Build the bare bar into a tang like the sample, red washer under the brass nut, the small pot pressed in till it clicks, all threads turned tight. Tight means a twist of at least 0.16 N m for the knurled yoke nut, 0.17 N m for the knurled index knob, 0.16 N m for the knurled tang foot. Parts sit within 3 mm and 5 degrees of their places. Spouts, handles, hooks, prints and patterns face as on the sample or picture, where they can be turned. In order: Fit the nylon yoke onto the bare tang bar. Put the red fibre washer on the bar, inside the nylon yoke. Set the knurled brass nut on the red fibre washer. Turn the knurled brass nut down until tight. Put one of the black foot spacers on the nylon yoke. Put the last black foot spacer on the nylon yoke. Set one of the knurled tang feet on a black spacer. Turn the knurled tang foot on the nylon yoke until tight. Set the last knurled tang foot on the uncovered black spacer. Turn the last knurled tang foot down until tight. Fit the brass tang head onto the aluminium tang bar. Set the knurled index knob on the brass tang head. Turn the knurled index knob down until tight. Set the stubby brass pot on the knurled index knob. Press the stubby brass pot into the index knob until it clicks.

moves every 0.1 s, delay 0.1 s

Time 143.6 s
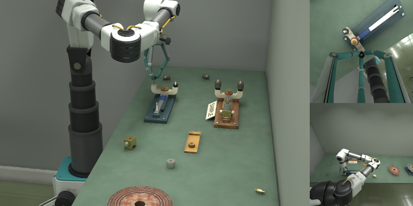C524 R497671714499600500403499476015t500487699i512508699m487507699e474611630

R499505503t500505499i491495497m511495496
R500506502
R500507502
R499506501
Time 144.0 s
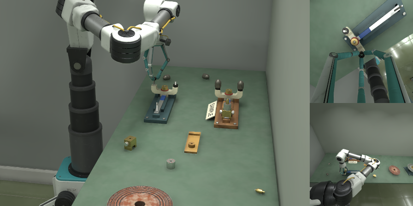C524 R497673715499600500403499476016t500486699i513507699m487507699e474612631

R499506501
R499506501
R499507501
R499507501
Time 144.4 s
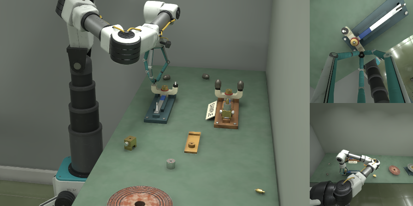C524 R497675715499600500403499476016t500487699i513507699m488508699e474613631

R499507501
R499507501
R499505502
hold
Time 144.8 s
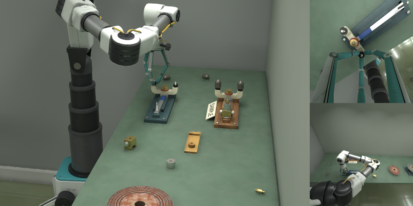C524 R497677715499600500403499476016t500487699i513507699m488508699e473614630

hold
hold
R499499501t500504499i493497498m508495497
Rt500501499i498499499m503498499
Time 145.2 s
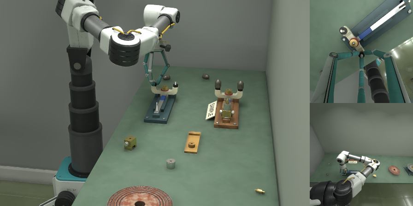C524 R497678715499600500403499476016t500487699i513507699m488508699e473615630

Rt500499500i501500500m499500500
Rt500499500i501501500m499501500
Rt500498500i501501500m498501500
Rt500498500i502501500m498501500
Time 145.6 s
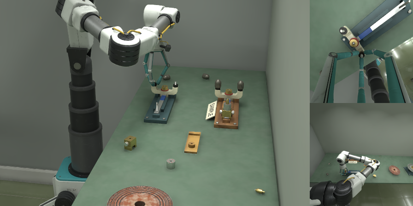C524 R497678715499600500403499476019t500485699i515508699m486508699e473615630

Rt500496500i503502500m497502500
Rt500496500
Rm498501500
Rt500498500
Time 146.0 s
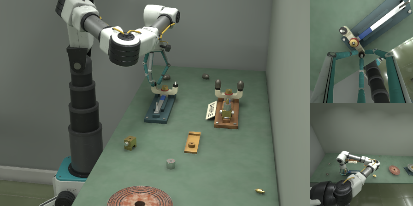C524 R497678715499600500403499476026t500481699i517510699m483510699e473615630

Rm499500500
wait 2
R499495501
R500489502
R503479505500502499500e505488501
R508472511500505499500t500497500i503502500m497502500
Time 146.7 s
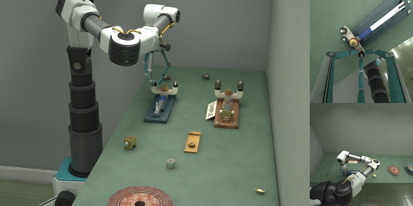C524 R497677715499600500403499476028t500479699i518510699m482510699e473614630

R518473520500510500500t500494500i506504500m494503500
R528480530500515500500
R537491538499519500500t500497500
R541500544499521500500i501500500
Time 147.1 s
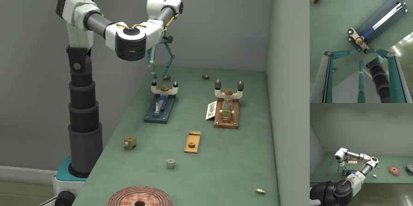C524 R501669719500600500401500485040t500474699i523513699m477513699e480611635

R544506546500523500500
R545509547500524500500
R545511546500524499500
R545511546500524499500
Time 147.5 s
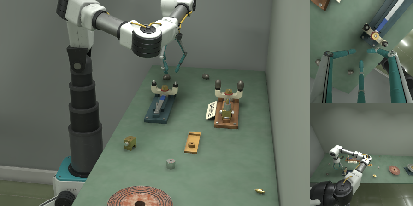C524 R515671733499600500400499509042t500473699i524514699m476513699e492613650

R545511546500524499500
R545511547500524499500
R545511547500524499500
R544511547500523499500
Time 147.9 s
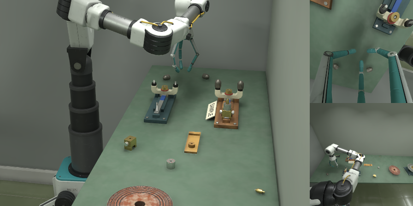C524 R530674748499600500406499535042t500473699i524514699m476513699e501615666

R544511546500523499500
R544511546500523499500
R544511545500524498500
R542511544500523498500
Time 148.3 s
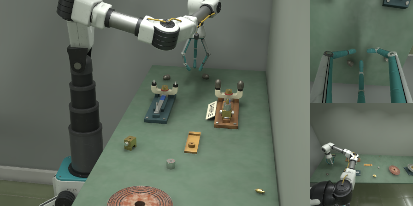C524 R544678763498600499418499558042t500473699i524514699m476513699e507616684

R535513537500519498500
R527514529501514499500
R516514517501509499500
R508511509
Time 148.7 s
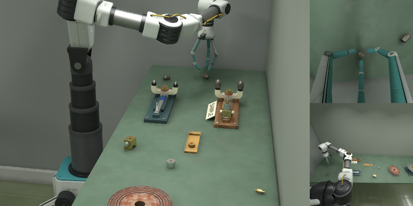C524 R556683775499600499433500575042t500473699i524514699m476513699e510616700

hold
hold
hold
hold
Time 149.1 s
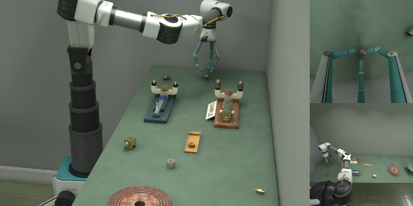C524 R559686778499600500437499577042t500473699i524514699m476513699e510617703

hold
R498504500499501500500
R498509500499502499500
R498516500
R499519500
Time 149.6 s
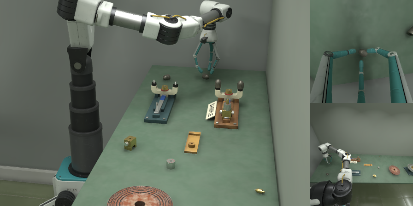C524 R559687777500600500438500578042t500473699i524514699m476513699e510617703

R499518500
R499515500
R499509501
hold
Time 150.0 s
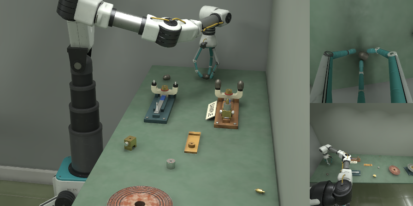C524 R559693777500600500438500578042t500473699i524514699m476513699e509620703

R499501501
Rt500502500i498499500m503499500
Rt500508500i493496500m507496500
Rt500512500i490494500m510494500
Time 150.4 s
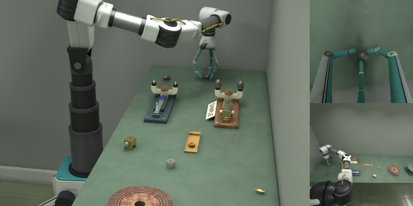C524 R559694777500600500438500578039t500474699i523513699m478513699e509620703

Rt500501500i498499500m502499500
Rt500504499i493496498m507496498
Rt500507497i488494496m512493496
Rt500510497i486493495m514492495
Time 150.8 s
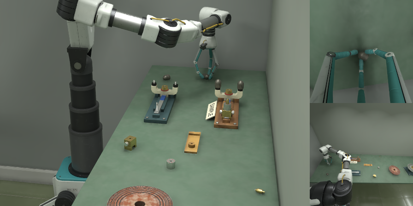C524 R559694777500600500438500578025t500482699i517509699m483509699e509621703

hold
Rm513494495
hold
hold
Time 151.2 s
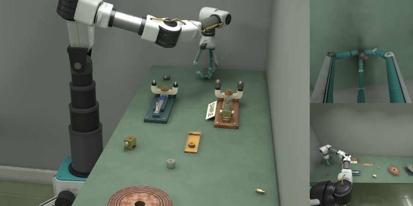C524 R559694777500600500438500578022t500483698i516508699m484508699e509621703

R498494500
R497488498502497500500
R493481489506489499500
R487476478512478498500
R479476463520465495500m514495496
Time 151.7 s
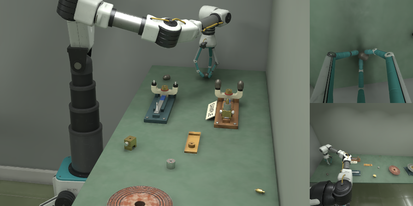C524 R558692776501600502435499576022t500483698i516508699m484508699e509620700

R473477452526455492500
R469480444529449488500
R468481442530447483500
R468481442530448478500
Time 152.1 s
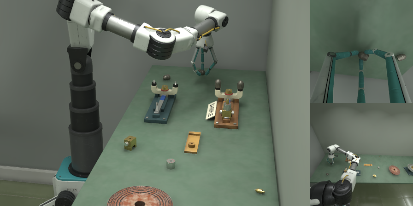C524 R551684765501596527409490540022t500483698i516508699m484508699e501625671

R468482444531449474500
R468483445531453469500
R469484446530456466500
R469485446530460462500
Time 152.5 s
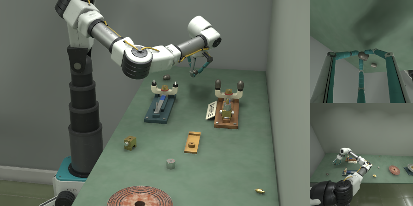C524 R541678748500581559402511485022t500483698i516508699m484508699e479632644

R470485447530463459500
R470486447530467455500
R469486447531470452500e430524483
R469487447531475449500
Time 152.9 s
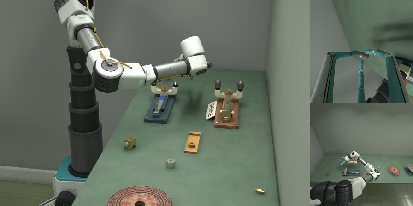C524 R532672732499557582429558459022t500483698i516508699m484509699e455638630

R469489448531479448500t500506498i486495495m514495495
R473496454528484453500
R478503464523489461500
R485508477516493474500
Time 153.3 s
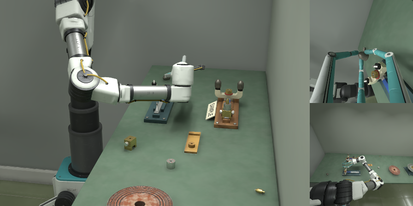C524 R523666716499526597481595474022t500484698i516509699m484509699e435646627

R492509489
R496506497504498494500
R498503500
hold
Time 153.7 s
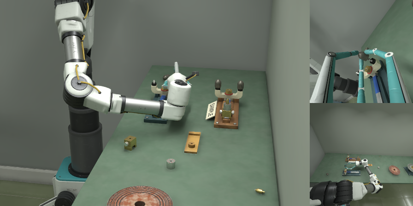C524 R519668710498512599504599488022t500484698i516509699m484509699e431652631

hold
hold
R499500501
R499501501499500501500i485496496m514494495
R498503501499500502500
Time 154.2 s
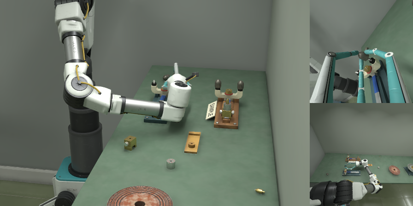C524 R519668710498512599505599488022t500484698i516509699m484509699e431652631

R498504501
R499505501
R499505501
R499505502
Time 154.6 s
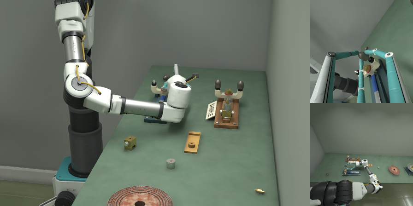C524 R519670710498513599503599488022t500484698i516510699m484509699e431652631

R499505501
R499504501
hold
hold
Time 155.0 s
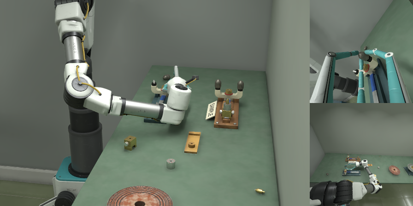C524 R519672710498512599503599488022t500484698i516509699m484509699e431653632

hold
Rt500503499i491497497m509497497
Rt500501500i498500500m502500500
Rt500499500i501501500m499501500
Rt500499500i501501500m499501500
Rt500498500i501502500m498501500
Rt500498500i502502500m498502500
Rt500493500i506504500m495504500
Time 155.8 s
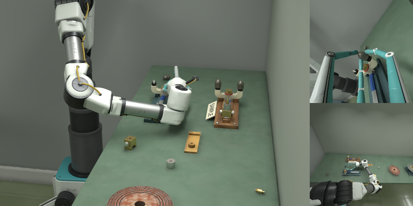C524 R519672710498513599503599488028t500481698i518510699m482509699e431653632

Rt500493501i505503500m495504500
hold
hold
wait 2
R499498501497500500500
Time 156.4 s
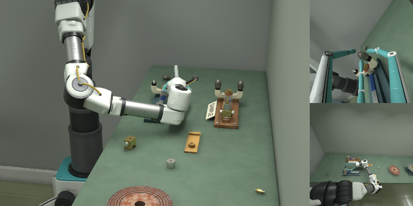C524 R519672710498513599503599488041t500473699i524513699m476513699e431653632

R499497501492500500500
R499494501484500499500
R499492502477500499500
R499491502472500499500
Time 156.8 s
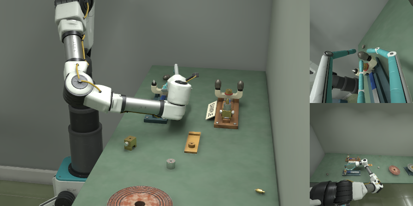C524 R519672710498522597503597478041t500473699i524514699m476514699e431651630

R499490504469500500500t500499500
R499491505468500500500
R499491506467500500500
R499491506467500499500
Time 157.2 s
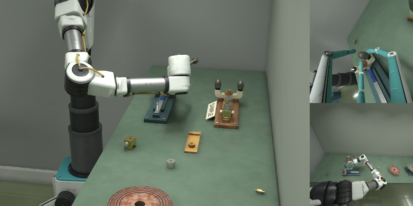C524 R519672710497553585504585447042t500472699i524514699m476514699e435639622

R499492507466500499500
R500492507466499498500
R500493508466497497500
R500494508467489493500
